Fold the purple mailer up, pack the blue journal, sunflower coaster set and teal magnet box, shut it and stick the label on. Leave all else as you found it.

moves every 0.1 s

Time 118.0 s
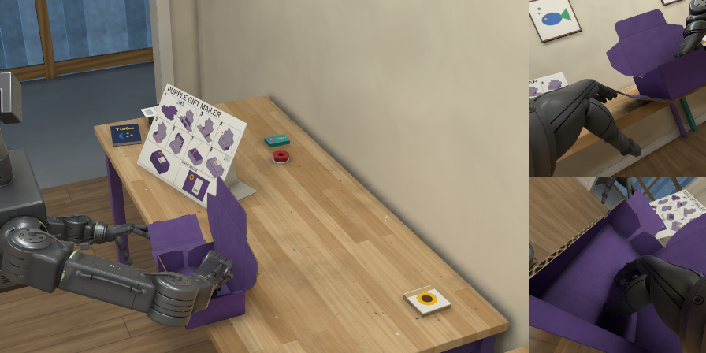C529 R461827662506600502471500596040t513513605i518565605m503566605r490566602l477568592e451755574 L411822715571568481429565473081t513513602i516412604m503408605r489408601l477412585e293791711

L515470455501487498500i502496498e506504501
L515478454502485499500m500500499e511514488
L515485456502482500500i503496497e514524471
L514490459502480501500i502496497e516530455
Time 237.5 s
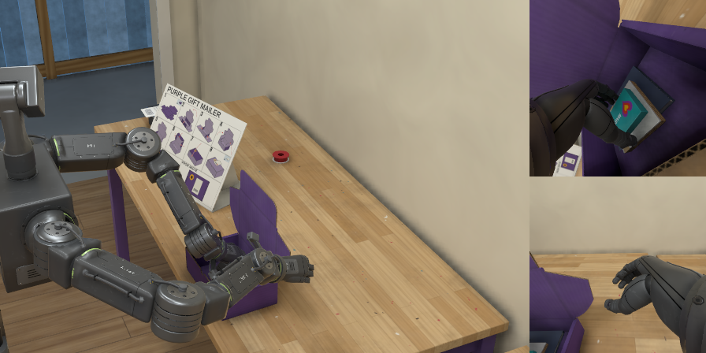C529 R515783639498572570599491512030t513518605i518560605m503561605r490561602l477563592e457736542 L475819682483593534410500456068t512501604i517420605m503421605r489420602l477419590e417736705

R497499502
hold
hold
hold
L499480501
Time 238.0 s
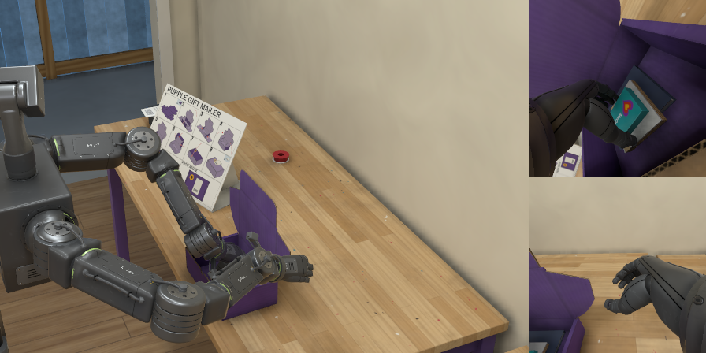C529 R515783640498572570599491512030t513518605i518560605m503561605r490561602l477563592e457736542 L475819683483593534410500456068t512501604i517420605m503421605r489420602l477419590e417736705

R499499501 L499461501t500501500i501499500m500499500r500499500l500499499e499474508
L498450500499501499500e498460507
L496450500499501497500t500502500i500498500m500497500r500498500l500498499e497455505
L492457499497503495500t500505500i500495500m500495500r500495500l499494497
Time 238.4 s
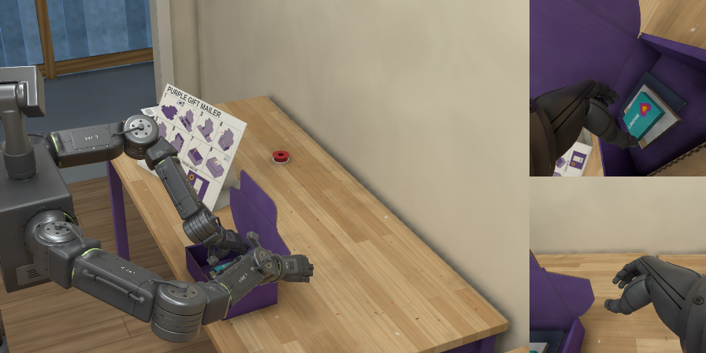C529 R515783640498572570599491512030t513518605i518560605m503561605r490561602l477563592e457736543 L475807683485593533410501456071t512502604i518419605m503419605r489419602l477421590e416727707

R499499500 L488462499495504491500t500502500i500498500m500498500r500498500l499496498
L484467499493506488500t500506499i500494499m500494500r500494500l499494497
L481470499491508484500t500502500i500498500m500497500r500497500l500496498
L478473498490509482500t500507498i500493498m500492499r500492498l500493496
